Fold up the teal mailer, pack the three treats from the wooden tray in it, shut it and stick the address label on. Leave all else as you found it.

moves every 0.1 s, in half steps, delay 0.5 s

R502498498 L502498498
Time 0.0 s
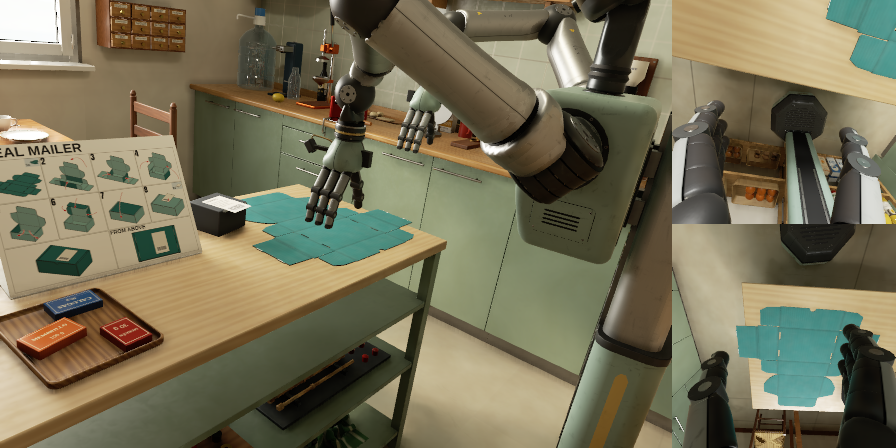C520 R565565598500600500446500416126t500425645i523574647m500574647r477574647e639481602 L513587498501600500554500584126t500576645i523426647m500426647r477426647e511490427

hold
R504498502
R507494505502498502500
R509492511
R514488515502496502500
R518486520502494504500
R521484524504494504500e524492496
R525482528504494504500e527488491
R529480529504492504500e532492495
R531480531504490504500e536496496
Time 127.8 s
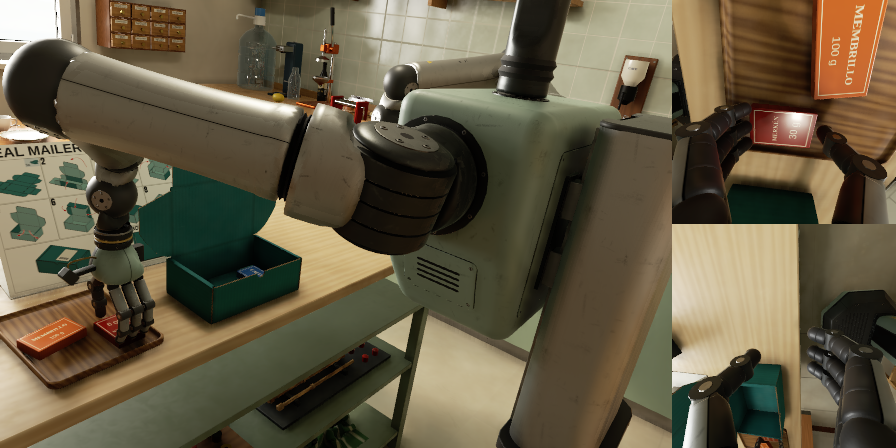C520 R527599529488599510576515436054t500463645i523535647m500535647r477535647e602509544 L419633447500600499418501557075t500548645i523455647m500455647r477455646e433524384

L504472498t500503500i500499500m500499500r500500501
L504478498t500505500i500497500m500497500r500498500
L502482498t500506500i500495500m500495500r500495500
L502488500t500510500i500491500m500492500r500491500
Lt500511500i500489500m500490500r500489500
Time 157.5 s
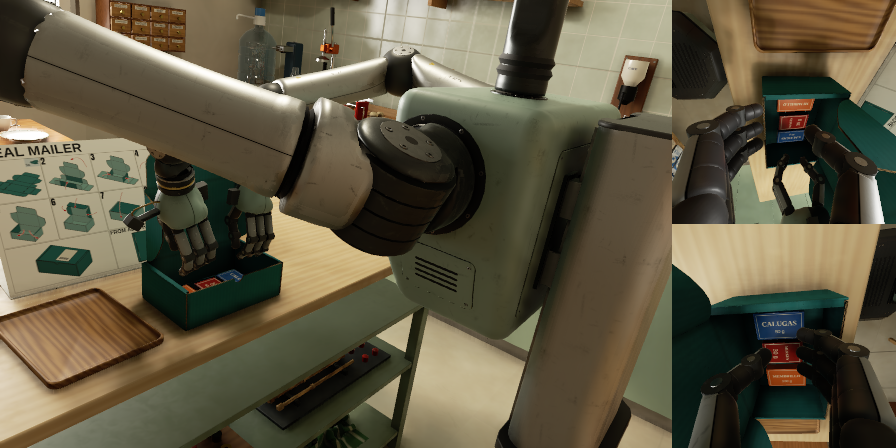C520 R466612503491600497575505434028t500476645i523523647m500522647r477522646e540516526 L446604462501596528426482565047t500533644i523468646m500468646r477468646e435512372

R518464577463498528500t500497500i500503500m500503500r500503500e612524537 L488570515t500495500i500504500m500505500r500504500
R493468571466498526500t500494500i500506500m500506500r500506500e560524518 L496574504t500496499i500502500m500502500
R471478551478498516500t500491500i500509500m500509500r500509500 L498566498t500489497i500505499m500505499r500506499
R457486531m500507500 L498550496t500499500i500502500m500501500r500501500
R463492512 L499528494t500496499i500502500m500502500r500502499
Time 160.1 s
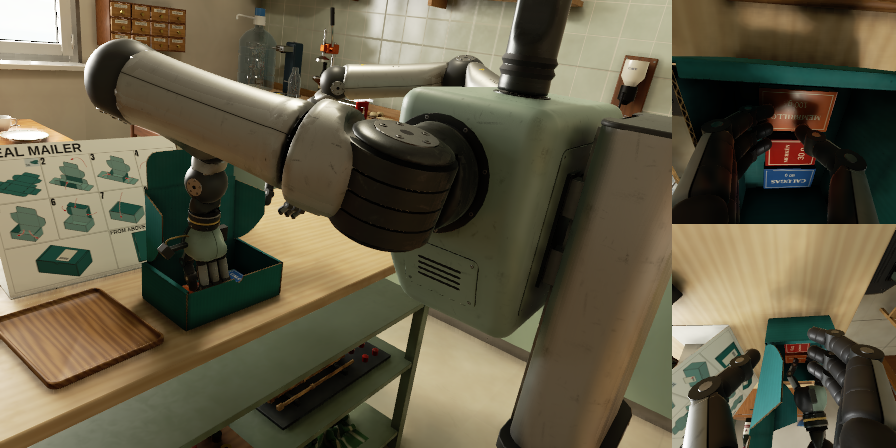C520 R477599532469591471575504434055t500463645i523535646m500535647r477535647e572518543 L448632480496600508425491566025t500522645i523480646m500480647r477479647e441523409

R480508444520500520500e494500499 Li500490503
R471508451524502518500t500501500
R470506463524502514500
R480502478515500508500 Lm500495501
Li500489503
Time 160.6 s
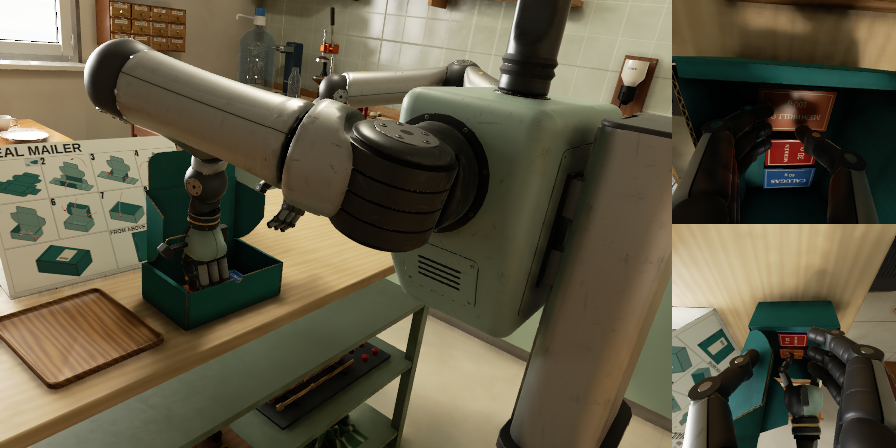C520 R474602518463590477574514434055t500462645i523535646m500535647r477535647e573520544 L448632480496600508426491566025t500522645i523480647m500479647r477479647e441523409

hold
Lm500496501
Rt500500499
hold
R487502493506502501500
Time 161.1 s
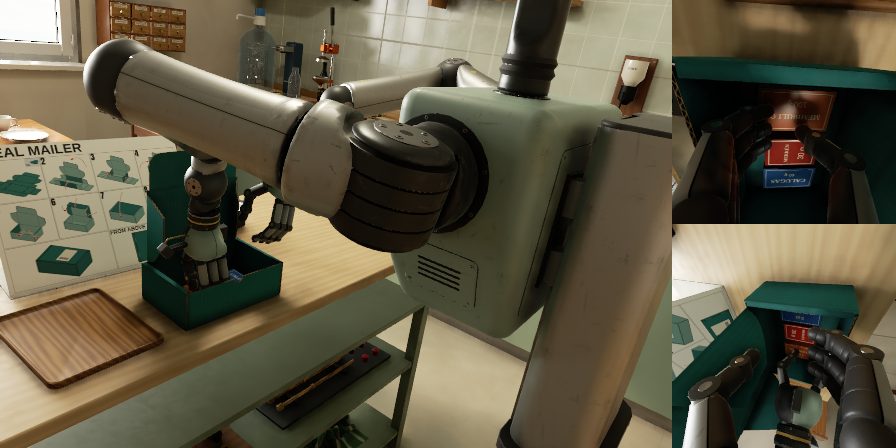C520 R468604507451587494570536438055t500463645i523535646m500535647r477535647e568520542 L448632480496600509426491566026t500522645i523480646m500478647r477479647e441523409

R472504487515502505500t500499500
R462506484519504506500
R457504490517504504500t500498501 Li500489504m500497501
R456504499514504503500 Li500488504
R457504509512504501500t500497501
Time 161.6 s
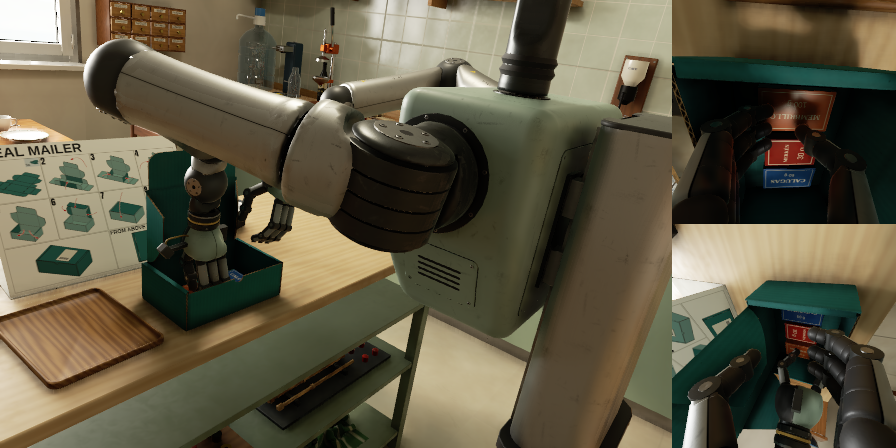C520 R468604508450587494570536438054t500464644i523535646m500535647r477535647e568520542 L448632480496600508426491566026t500522645i523479646m500478647r477479647e441523409

R467502511510504501500 L501514494502500498500
R483500508
R510498499496500500500 L504490496
R541496488488496499500 L508450499
R567492487479494496500e564498532 L510416503m500501500e503450486
